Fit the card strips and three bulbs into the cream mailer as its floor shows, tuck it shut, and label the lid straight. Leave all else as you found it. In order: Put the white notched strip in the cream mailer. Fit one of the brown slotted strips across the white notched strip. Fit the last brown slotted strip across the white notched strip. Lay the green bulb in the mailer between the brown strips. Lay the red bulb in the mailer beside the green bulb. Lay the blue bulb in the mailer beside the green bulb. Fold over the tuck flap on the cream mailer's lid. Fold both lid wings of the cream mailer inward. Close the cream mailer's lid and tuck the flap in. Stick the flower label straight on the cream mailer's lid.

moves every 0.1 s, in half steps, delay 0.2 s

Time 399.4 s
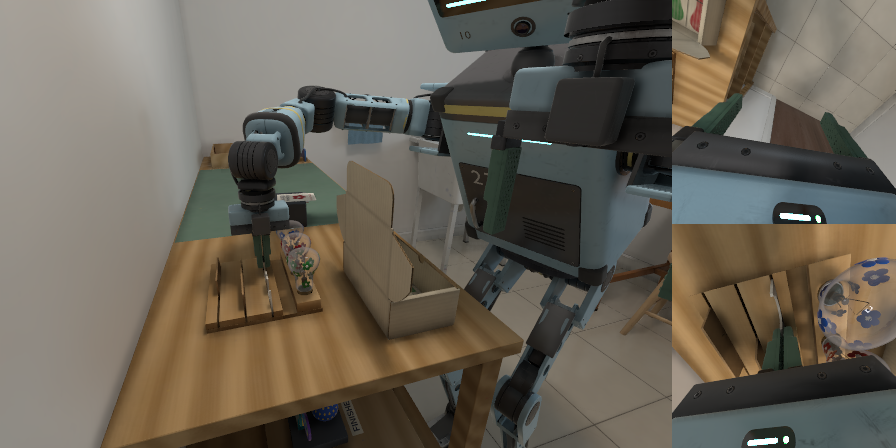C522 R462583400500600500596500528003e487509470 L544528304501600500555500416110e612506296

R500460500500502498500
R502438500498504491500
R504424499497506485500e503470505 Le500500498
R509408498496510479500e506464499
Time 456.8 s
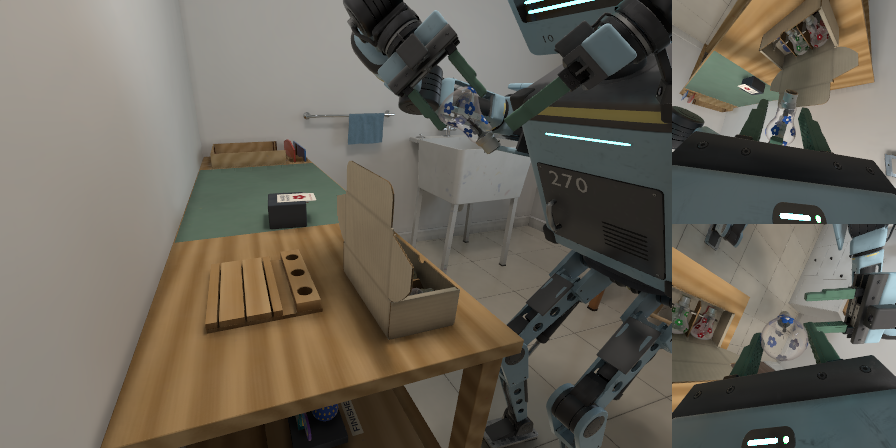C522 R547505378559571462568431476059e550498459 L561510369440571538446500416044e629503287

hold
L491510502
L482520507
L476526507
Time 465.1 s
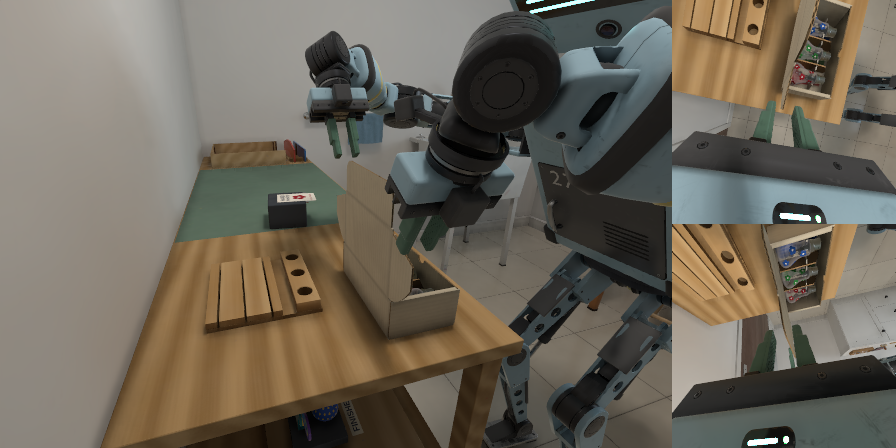C522 R505527406517582445596500529024e545509488 L524545341486589543595500530024e605514303

hold
R502518488 L499514506
R507534477 L500530510
R510546469 L499540514
R511546467 L495536515
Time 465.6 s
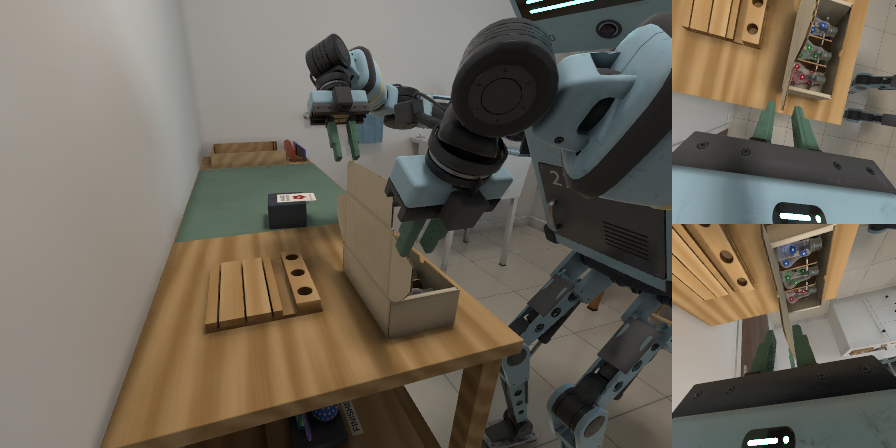C522 R506530404517582445596500529024e545511487 L524548342487589543596500530024e605516303

R510542471 L495532517
R506530481 L497522514
R502516490 L499512506
R501506496
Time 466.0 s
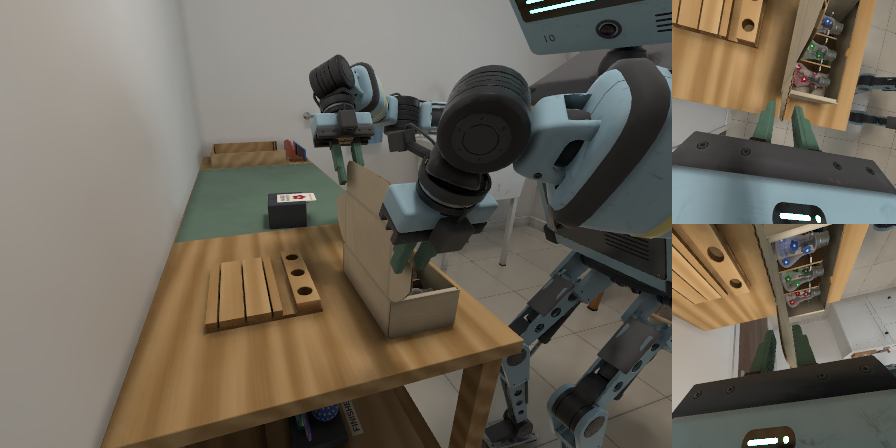C522 R507539398517582445596500529024e545516485 L523555345486589543595500530024e604519304

hold
R502500500500500500493 L500500500500500500493
hold
R500500500500500500493
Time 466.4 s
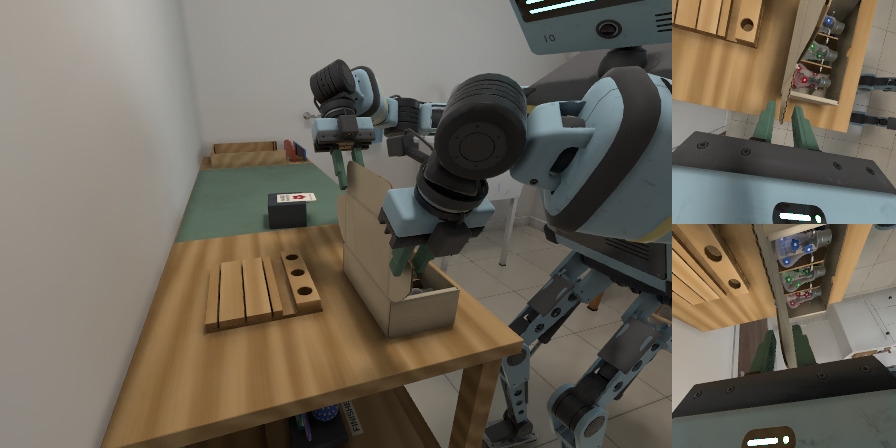C522 R508540397517582445596500529017e545517484 L523555345486589543595500530024e604520304

L500500500500500500493
R500500500500500500497
L500500500500500500497
R500500500500500500497
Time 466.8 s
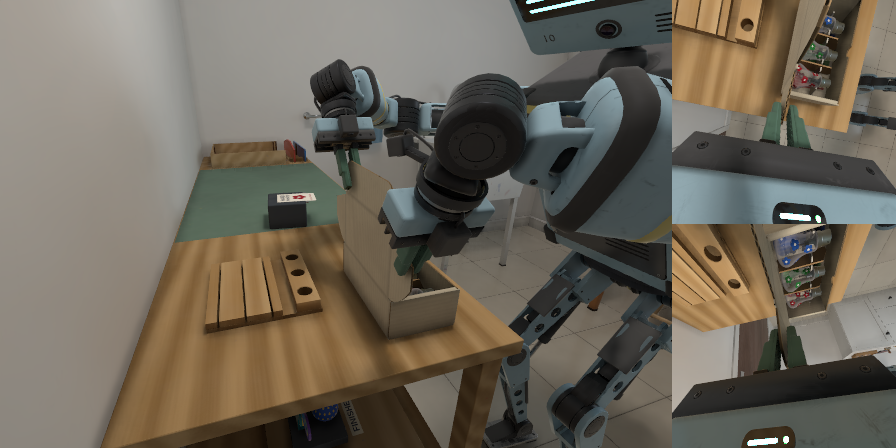C522 R508540397517582445596500529005e545517484 L523555345486589543595500530010e604520304

L500500500500500500497
R500500500500500502500
R500500500498500508500
R502500500495500515500
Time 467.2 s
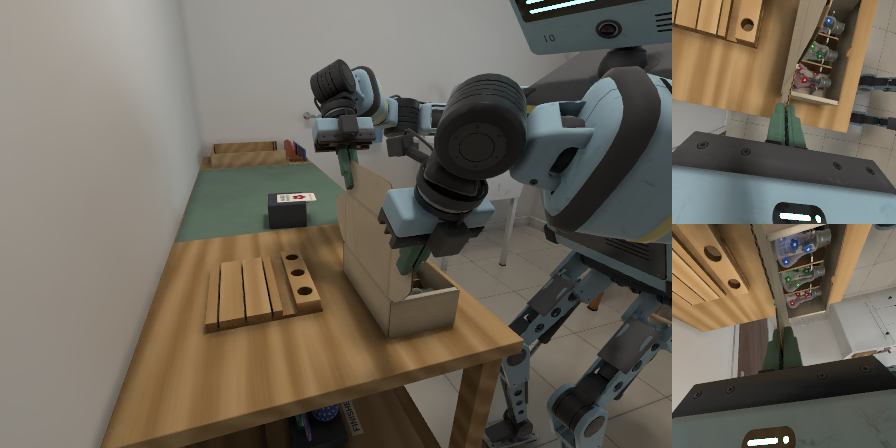C522 R508540397517582445596500529002e545517484 L523555345486589543595500530002e604520304

R504500503493500525504
R504500503489500533500 L500500500500500500504
R505500503489500536500
R505502503489500536500
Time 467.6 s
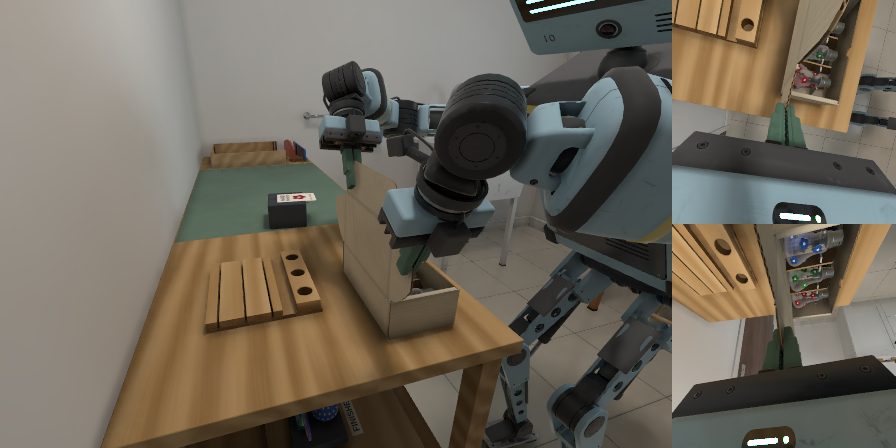C522 R508540398505581442595515528002e545518490 L523555345486589543595500530002e604520304

R504502503489500536500e509506547
R504502501489500536500
R504502503489500536500
R504504503489500536500
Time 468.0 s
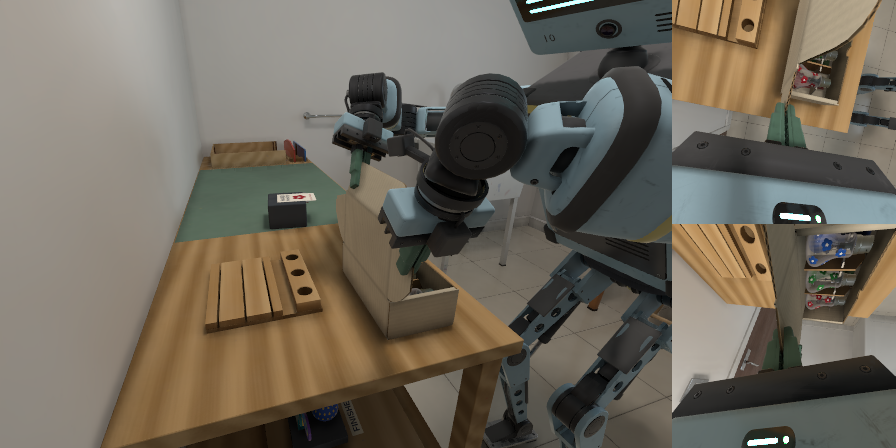C522 R510540398484574435587541526002e547520500 L523555345486589543595501530002e604520304

R504504503488500538500
R504504503489500536500
R504506503491500537500
R502506502491500537500
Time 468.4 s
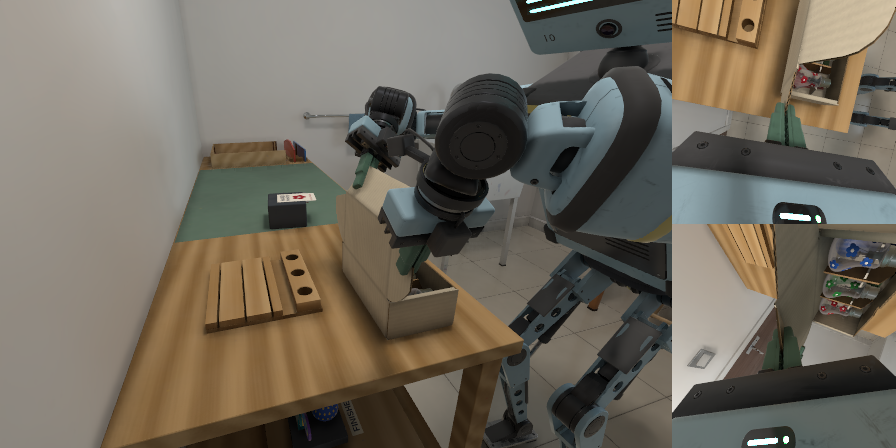C522 R511541398463560429570568521002e550525509 L523555345486589543595501530002e604520304

R502506502489500536500
R502508502489500536500
R502508502489500535500
R502508502491500535500
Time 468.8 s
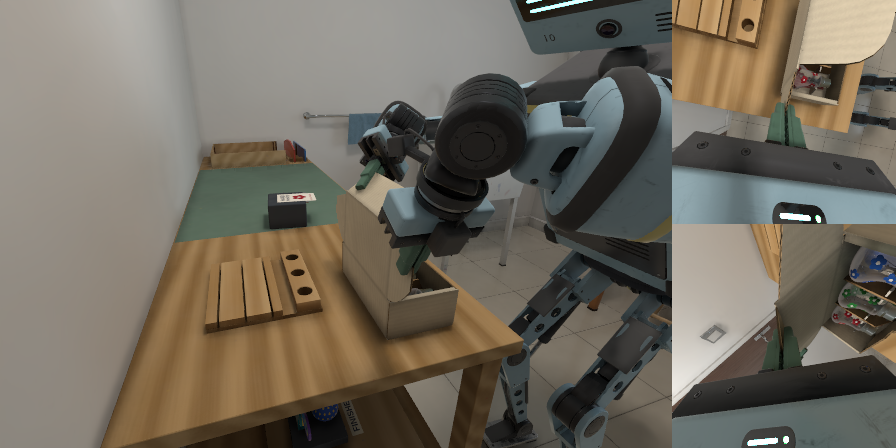C522 R512542399451544425552584515002e552530513 L523555345486589543595501530002e604520304

R500510502491500535500
R500510502489500536500
R500510502489500535500
R500512502491502535500e524556503
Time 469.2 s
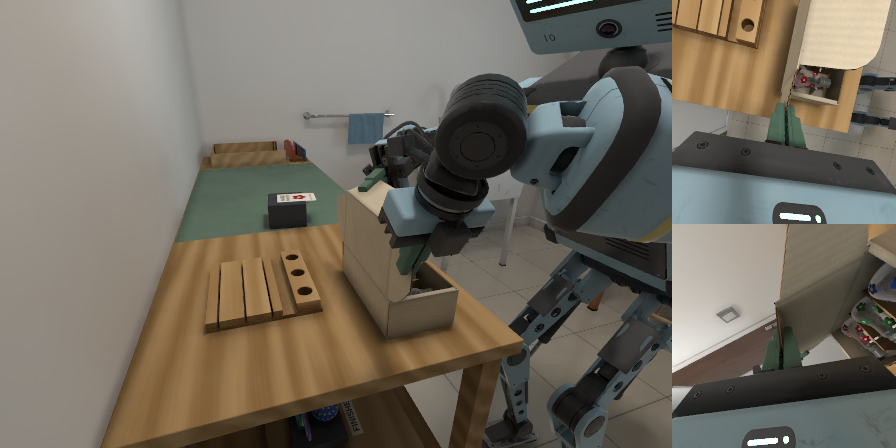C522 R512543399441520422524597507002e557544516 L523555345486589543595501530002e604520304

R498512502491502535500
R496512501491500533500
R496512501493500527500
R495512503494502519500
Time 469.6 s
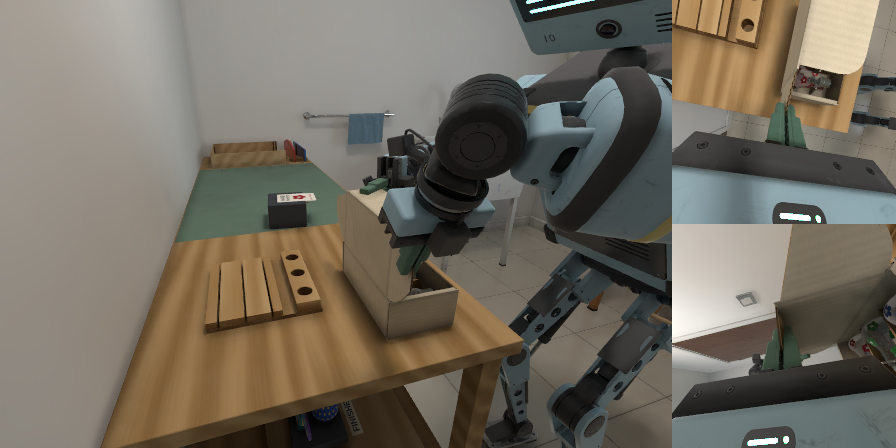C522 R513544399439497421497600499002e563557516 L523555345486589543595501530002e604520304

R497508504500502502500
R496504501505502485524
R496502501509502475500
R496498501510500469500
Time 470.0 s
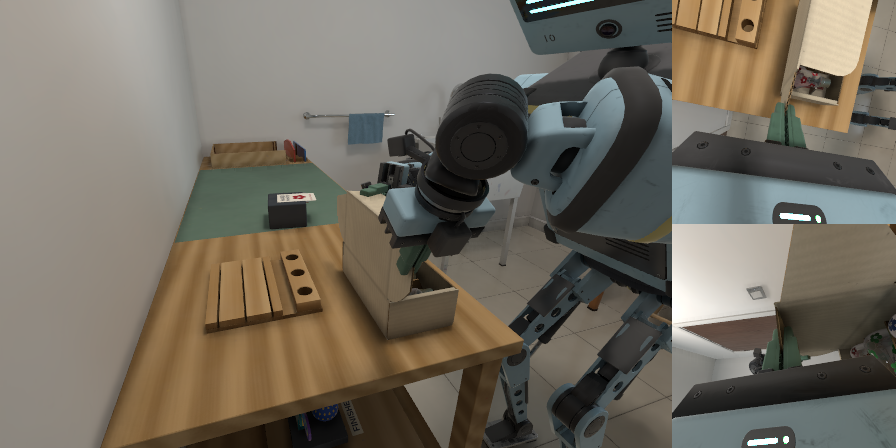C522 R513544399439494421493600497008e564560515 L523555345486589543595501530002e604520304

R498494502511500465500
R498494500511500465500
R498496500511500465500
R498494500511500465500
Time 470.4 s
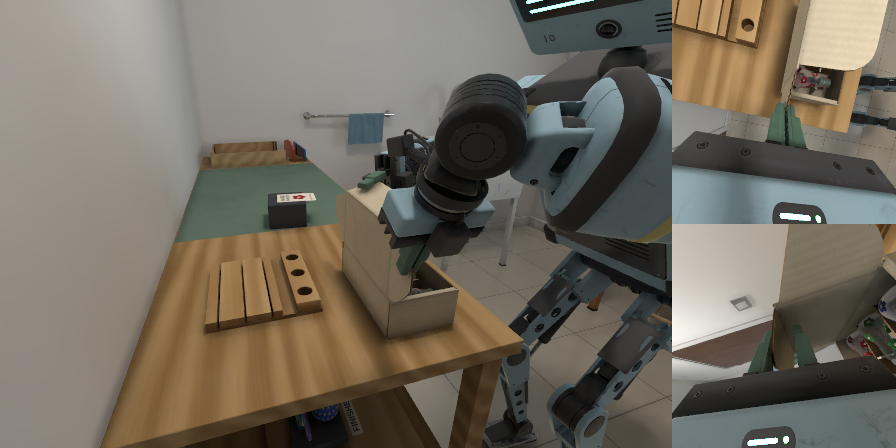C522 R512544399439514422517598505026e558547516 L523555345486589543595500530002e604520304

R500492502511500465500
R503490505511498467500
R506488511511498467500
R509482518511500465500
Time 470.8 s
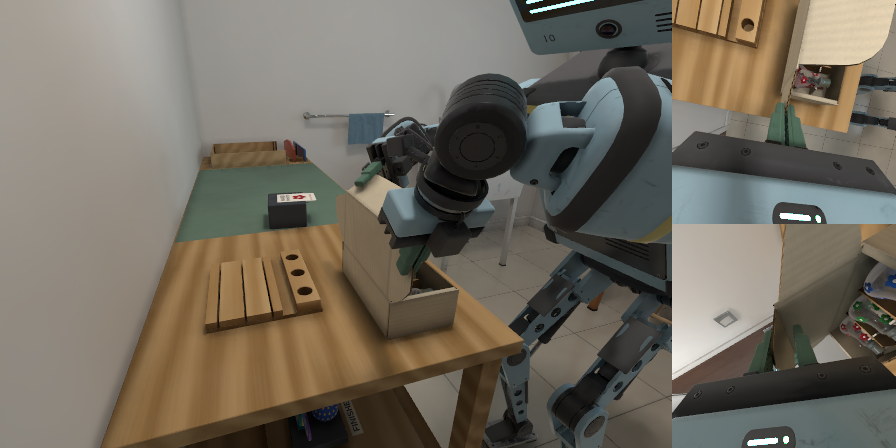C522 R512542399446535424541590512026e554534516 L523555345486589543595500530002e604520304

R517466536511500465500
R525452550511500467497
R514470542510500471500
R496498522511500476500
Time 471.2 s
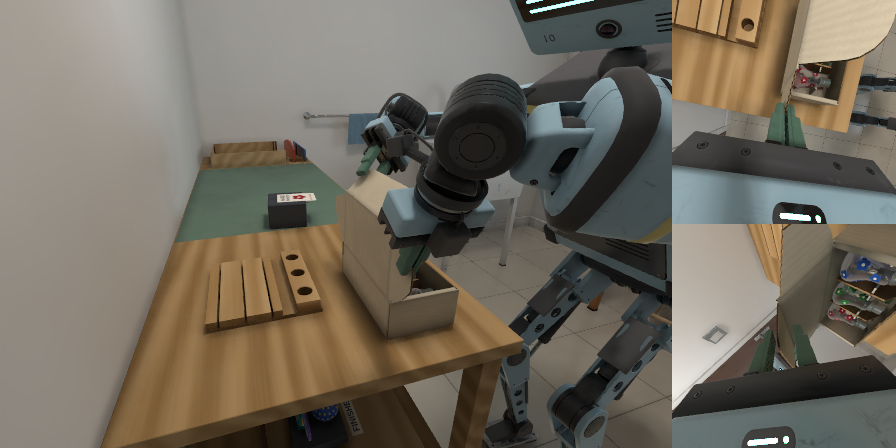C522 R516535407456553427562576518025e554523520 L523555345486589543595500530002e604520304

R479514514513502474500
R474518517516502469500e490480480
R474518519517502467500e490480480
R474518519517502467500 Le502496498
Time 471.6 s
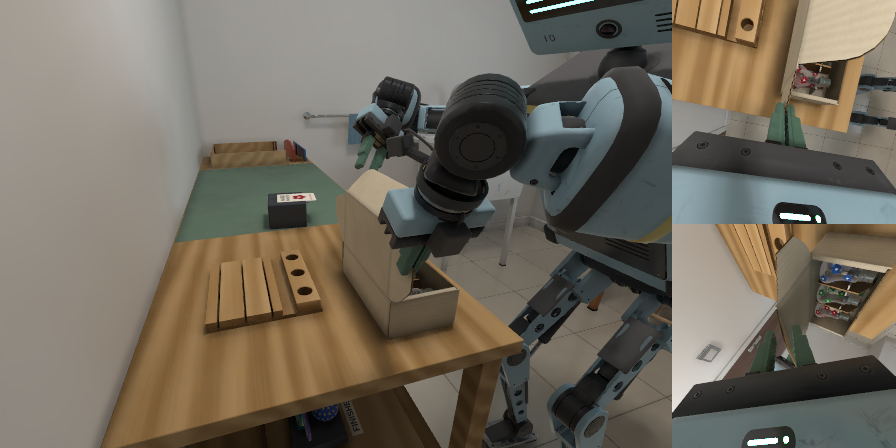C522 R513537411468568434576560524023e553518518 L523555345487589543595500530002e604520304

R474518519517502467500
R475516522517504467500
R475516522517504467500
R475516522517502467500
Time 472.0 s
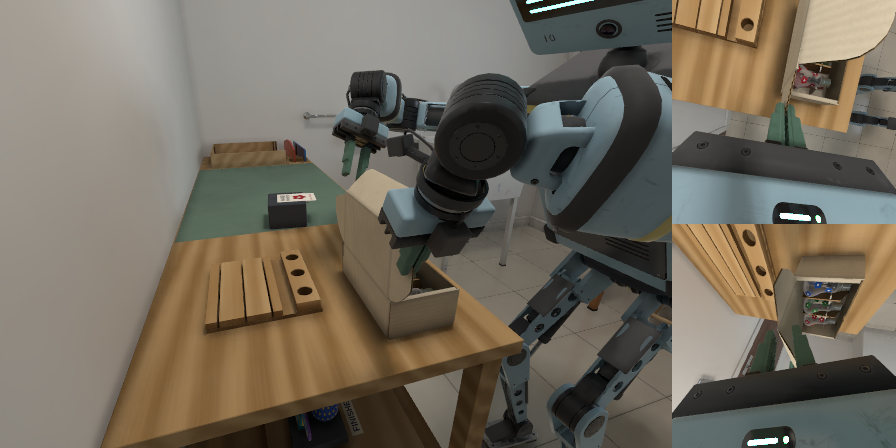C522 R507540416486581443589535528023e550516512 L523555345486589543595500530002e604519304

R476516520517502467500
R476514520516504469500
R483510515513502476500
R488508510509502484500
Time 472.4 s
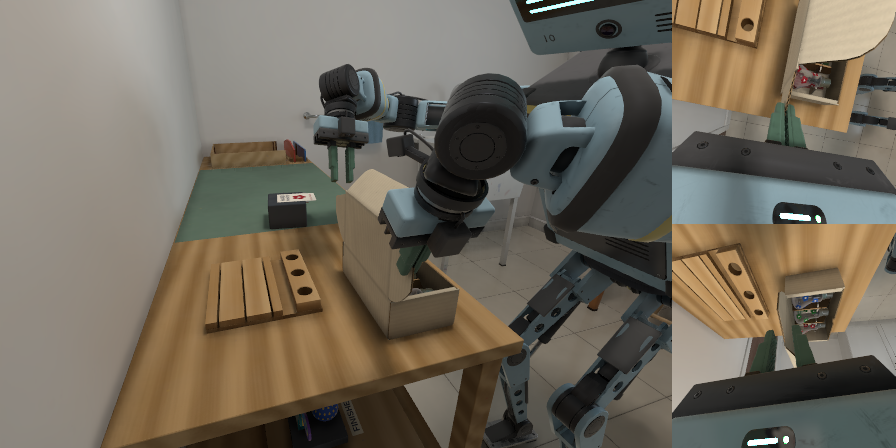C522 R502543420504588452595512530023e548515504 L523555345486589543595500530002e604519304

hold
hold
R500500502500500500500
hold
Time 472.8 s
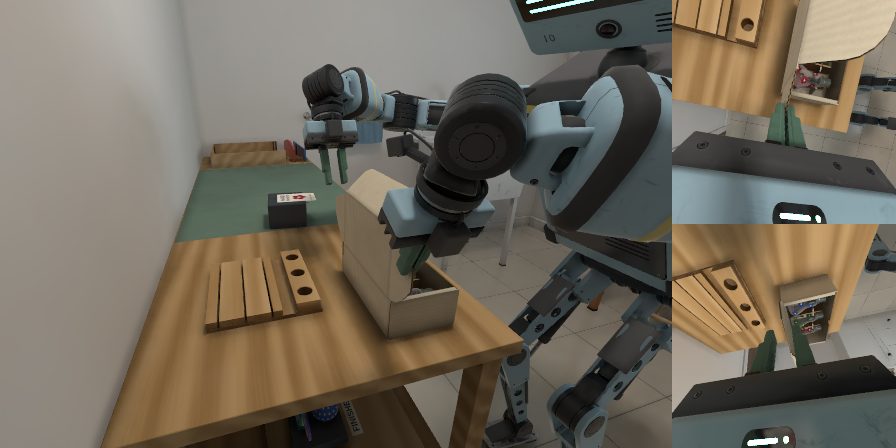C522 R500544422513589457596500529023e546514497 L523555345486589543595500530002e604519304

R500500500
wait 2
R502522488
R505542476
R507548475
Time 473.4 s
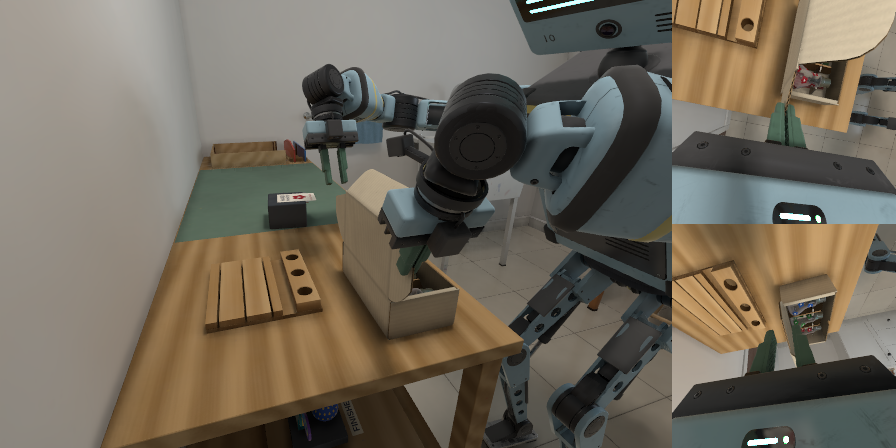C522 R500545422513589457596500529023e546515497 L523555345486589543595500530002e604519304

R506538481500500500493e499514494
R504522491e500502500
R501506496500500500493
hold
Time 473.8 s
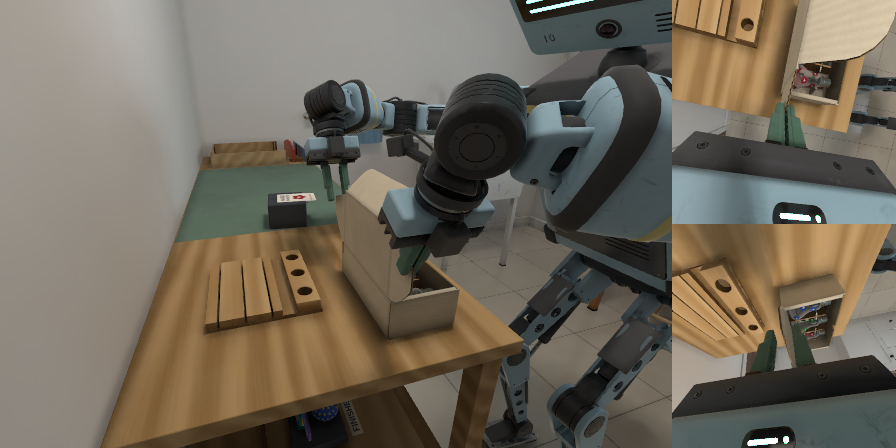C522 R501554417513589457596500529016e546518495 L523555345486589543595500530002e604519304

R500498500500500500497
hold
R500500500500500500497
R502500502500508502500 L504500501500494500500
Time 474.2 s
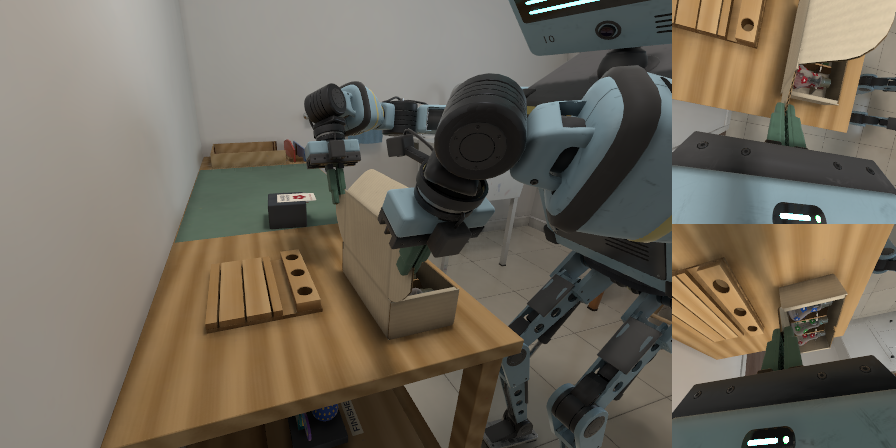C522 R502554417513589457596499529003e546518495 L523555345486589543595500530002e604519304

R505500503500516502500 L507500504502486502500
R509500504500526502500 L511500504502476502500
R514500503498532502500 L513500507502468502500
R516500503498536502504 L515500507501464504500
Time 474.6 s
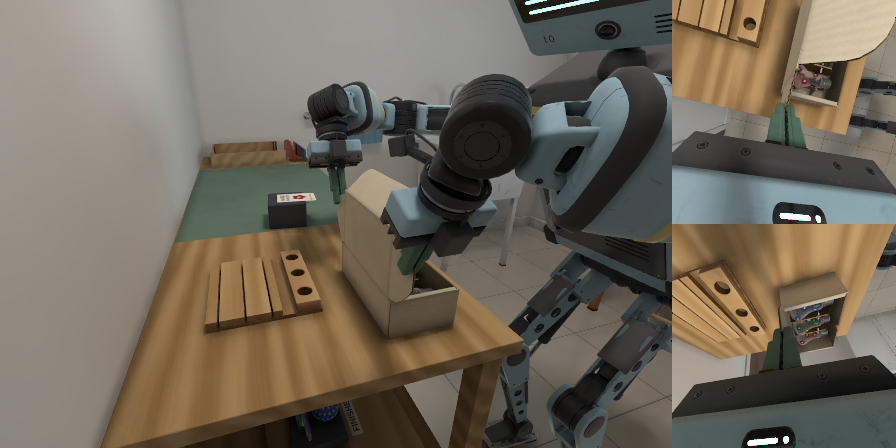C522 R502554417509589456598501521002e547518500 L524555346483589542593501537002e607520301

R516500501498538502500 L515500507501464504500
R516500499498538502500 L513502509502462502500e524490480
R515500499498536502500 L513502509502462502500
R515500499498536502500 L512502511501464504500
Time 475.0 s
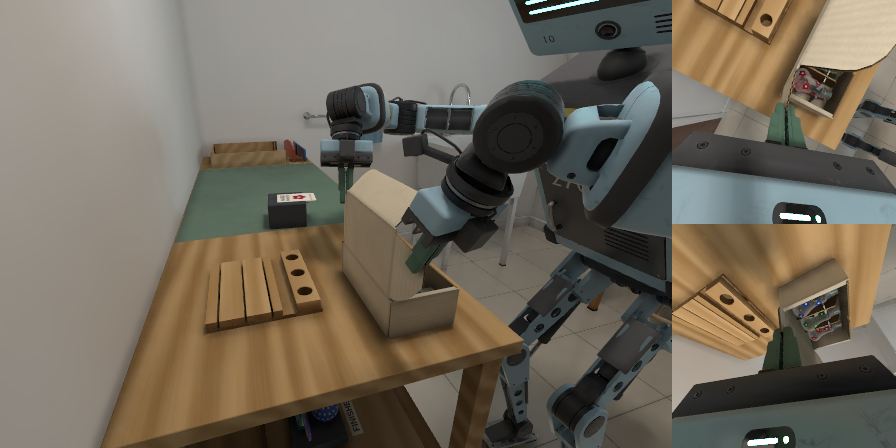C522 R505554417496589454600503498002e548518506 L527555347471589536582503557002e612520297

R515500499498538502500 L510502510501464504500
R513500496498536502500 L510502510502464502500
R513500496498536502500e503490507 L510502510504462503500
R515502495495536503500e502488502 L510502512503464505500
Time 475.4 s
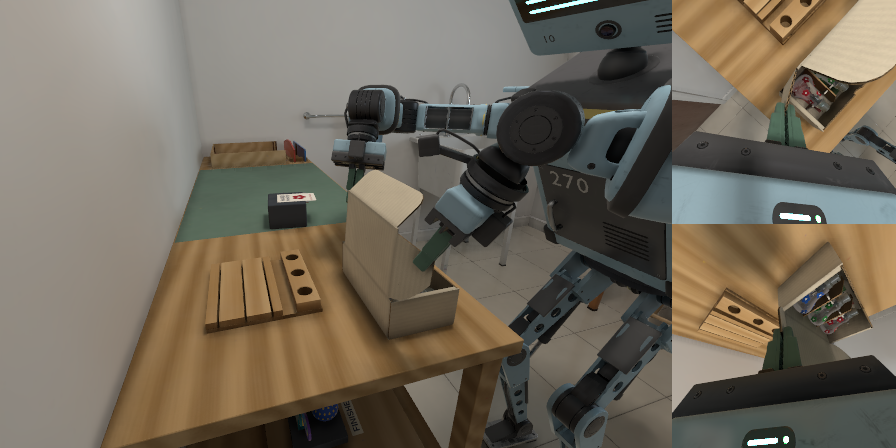C522 R509554417480587456594505467002e550517511 L529556349459587526560505580002e616518293

R515502495495536503500 L510502512501464504500
R515504495495538503500 L507504514503464507500
R514504493495538505500 L507506514503464507500
R514504493493536505500 L507504514503464507500
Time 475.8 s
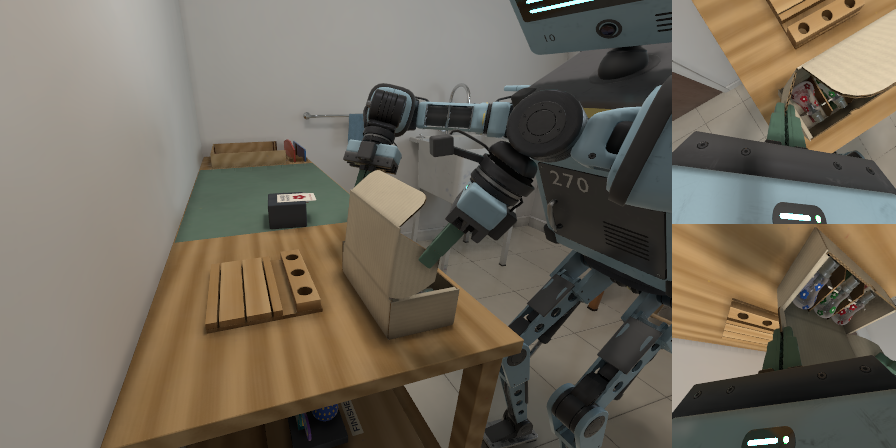C522 R512555416466585460582506443002e550515511 L531556352450585514536506593002e616517293

R514502493493536503500 L507504514503462507500
R512504490493536503500 L506504513505464507500
R512504490493536505500e491498472 L506506513505464507500
R514506491491534506500e493498474 L506506513504464509500e478502518
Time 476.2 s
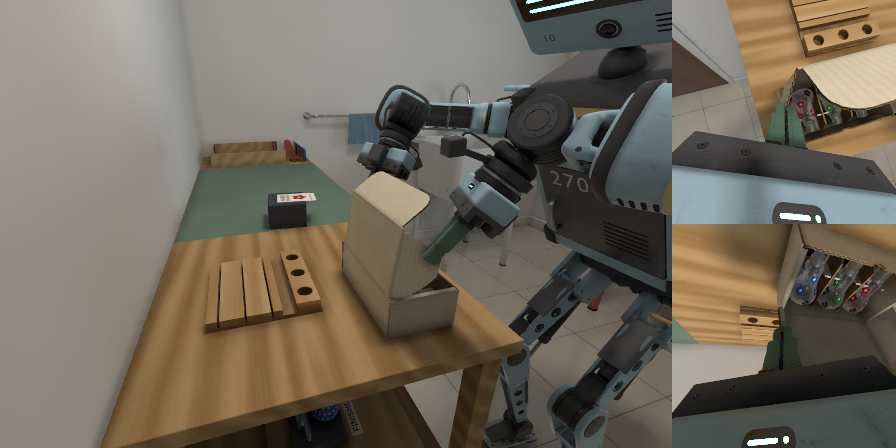C522 R515555414453582468563505423002e549516507 L533557355443582500509506599002e613518296

R514506493490534508500 L506508513504466513500e478504520
R514508493490532510500 L506510513503468515500e480510517
R514512493489532512500 L507514514505470517500e480518518
R515512495487528516500 L510514512504474521500e485520515
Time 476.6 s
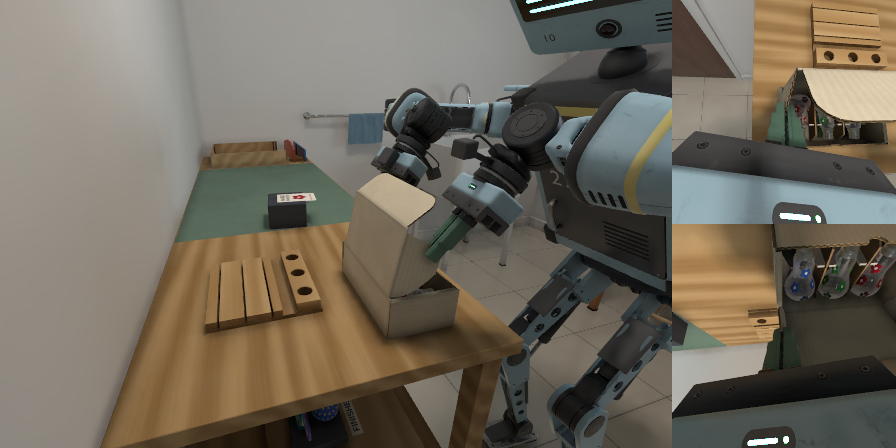C522 R518556412441577476541503409002e547516501 L534558358438577487483503599002e608519300

R515516497486522522500 L512516511501478527500
R516520501487512526500 L513520509496486530500
R516522503488506528500 L515522507494492531500
R513520505491502527500 L514520503494498529500
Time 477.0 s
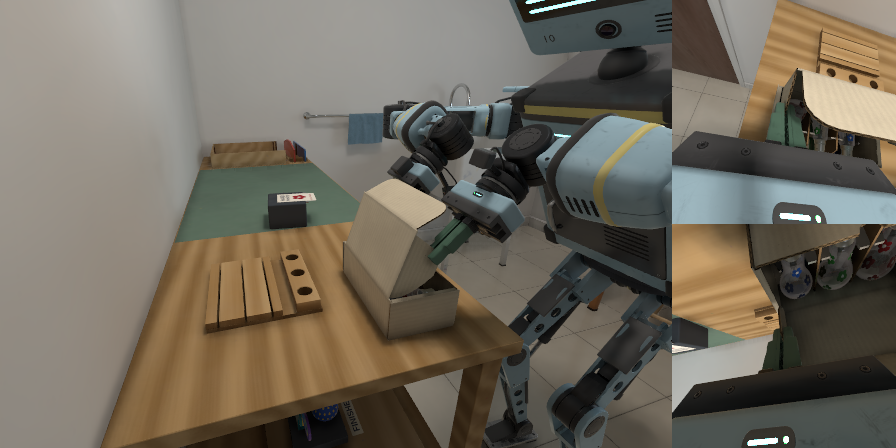C522 R521559411428567481525498403002e546520497 L536560360429567476467499594002e605522303

R509518506493498523500 L511518504493502523500e498496502
R507516505496496522500 L511518504492504521500e481434513
R505514505496498520500 L509518504493504517500e467388532
R505514503496498518500 L509518504495504515500e457370563
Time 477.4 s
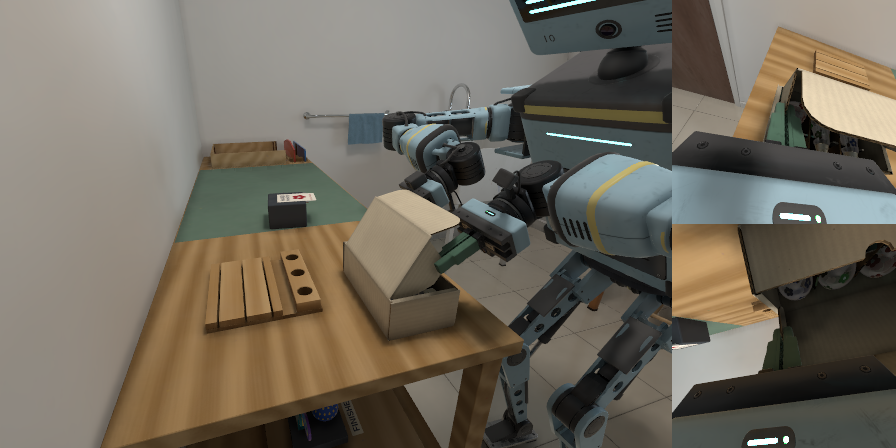C522 R524563412415547477525496403002e547527497 L539565362416547471466497594002e603522305

R506510501499498514520 L507514497496502511500e464392568
Le485448536
R500502498e498492500 L503506496
hold
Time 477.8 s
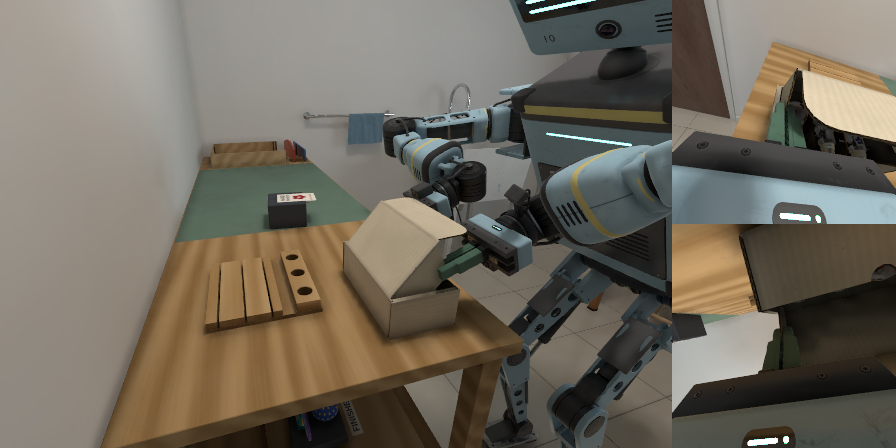C522 R525566413410535475526498404015e547531496 L540567362411535471469498595002e596501316

R507494504
R528492512
R533480529 L500504500
R522478555
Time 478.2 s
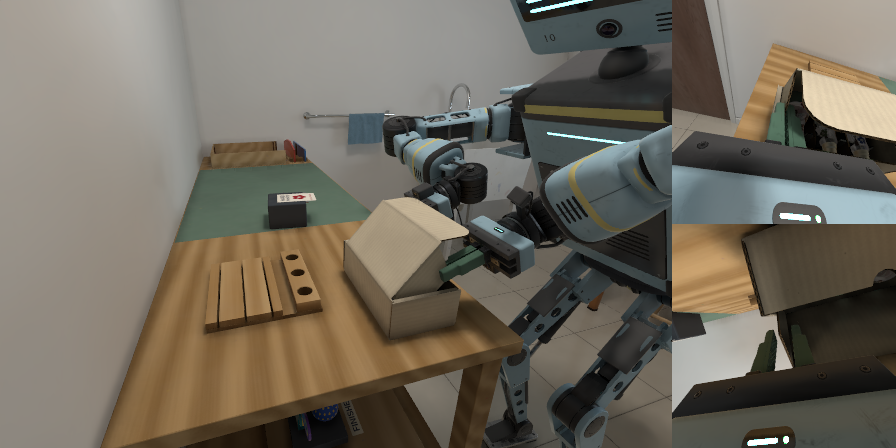C522 R526566413410536475526498404022e547530496 L540567362411535471469498595002e596501317

R493480566509494498518e516466583
R457484553524480494500e524440593
R435484528538470491500
R432474505545464491500
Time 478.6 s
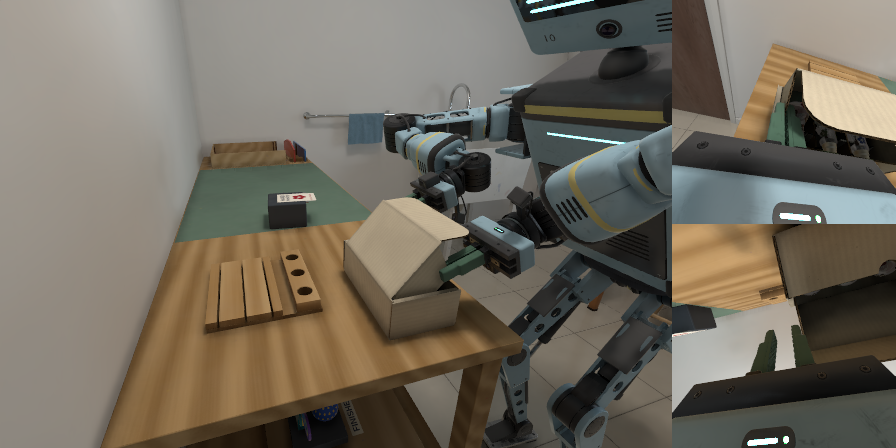C522 R530561423411537474528500404026e549527506 L540567362411535471469498595002e596501317

R441462490547460489500
R455454481547460489500
R471450472547460491500e504420482
R485452460548458493500e499420463
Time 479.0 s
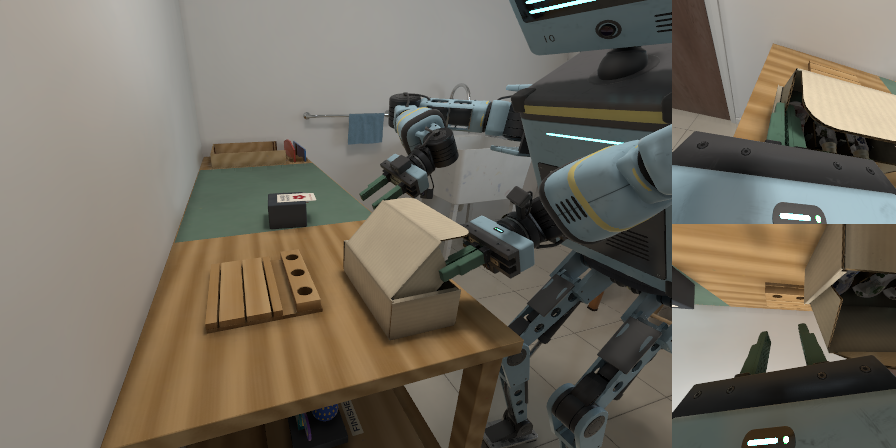C522 R516556426422553466552525418040e554511519 L540567362411535471468498595002e596501317

R501458453548458493500e496426446
R517466446549458491500
R530474441548458493500
R545488440548458493500
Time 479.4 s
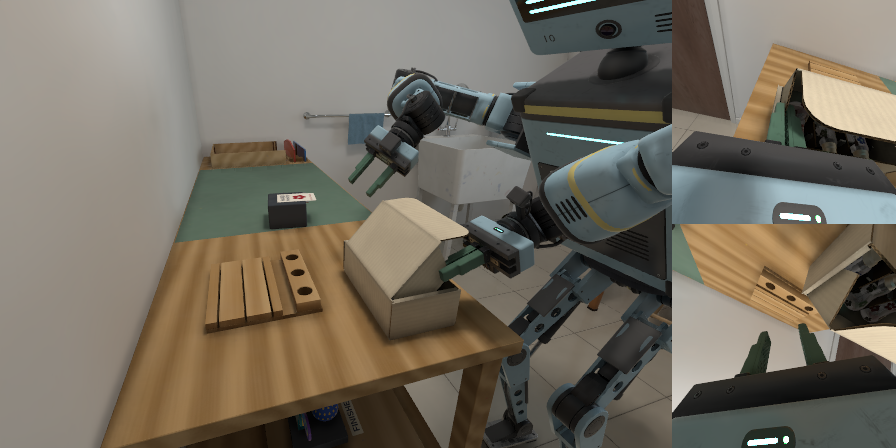C522 R513545417438571467577546456040e553491508 L540567362411535471468498595002e596501317

R554498445548458495500
R562504455547458497500
R559508469541464498500e507470434
R548510485531472498500
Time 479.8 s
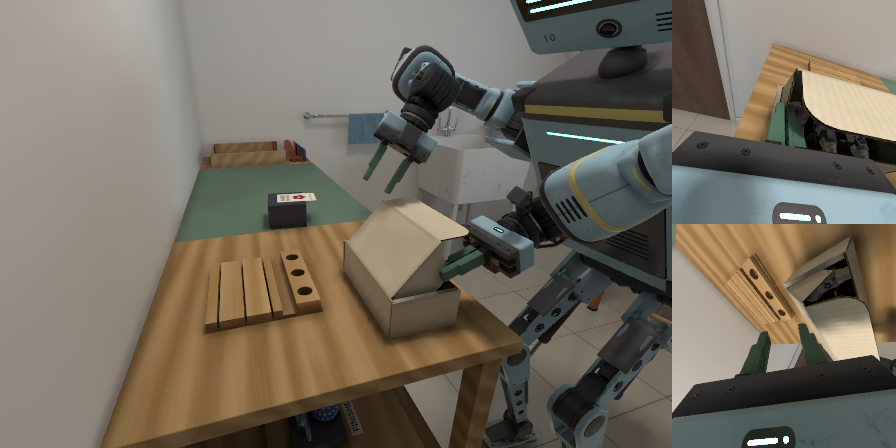C522 R523542405451584477586551500040e553483490 L540567362411535471468498595002e596501317

R529508496519482498500
R512504500508492500500
R502500500
hold
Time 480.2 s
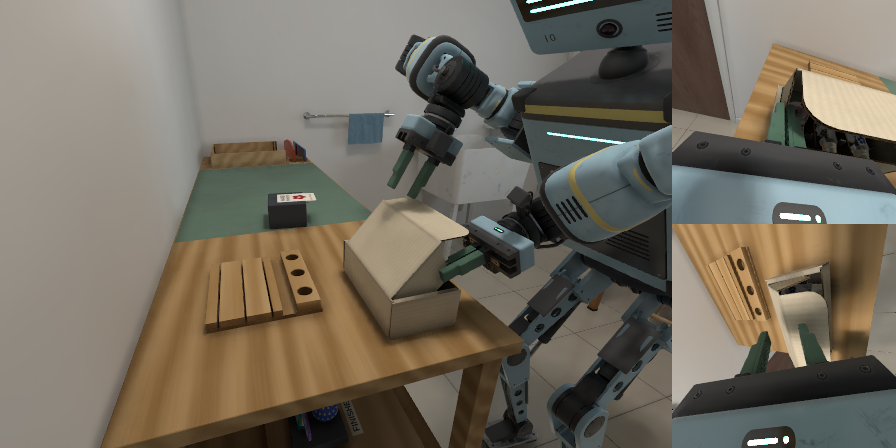C522 R532544401455588486585547526040e554480484 L540567362411535471468498595002e596501317

hold
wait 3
R498502498
hold
hold
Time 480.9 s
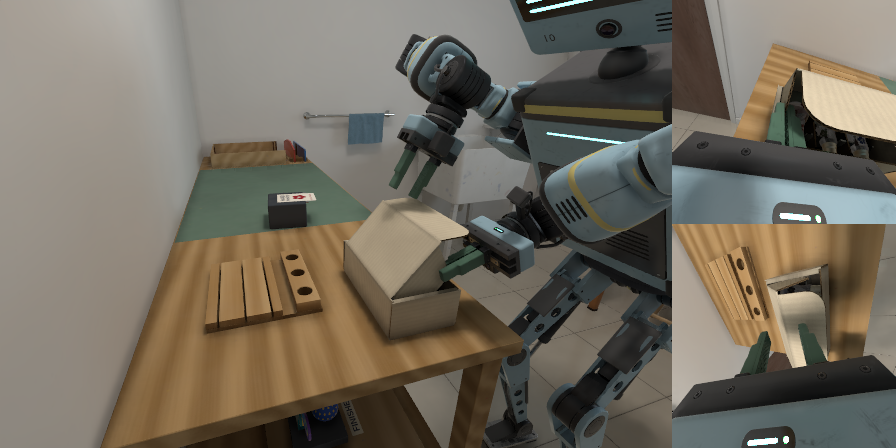C522 R532544402455588486584547526040e554480484 L540567362411535471468498595002e596501317

hold
R500520498
R502538498
R500544498
R498536498 L500504500500500498520
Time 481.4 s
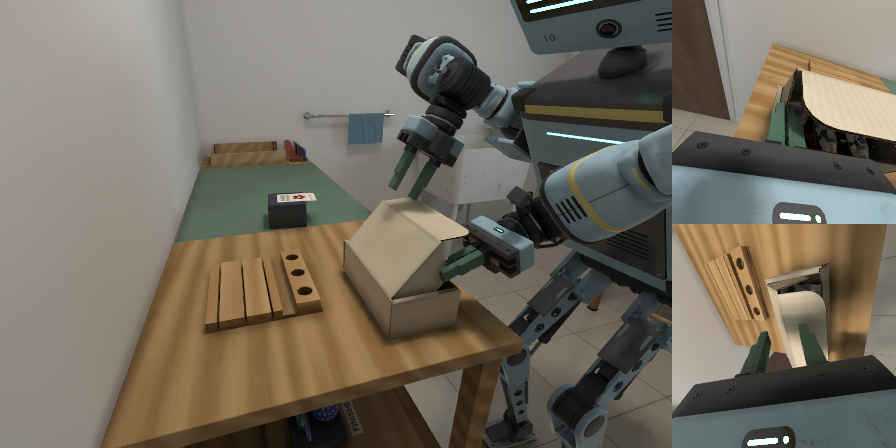C522 R531545401455588486584547526040e553481483 L540567362411535471468498595002e596501317

R498522498
hold
hold
L504498501
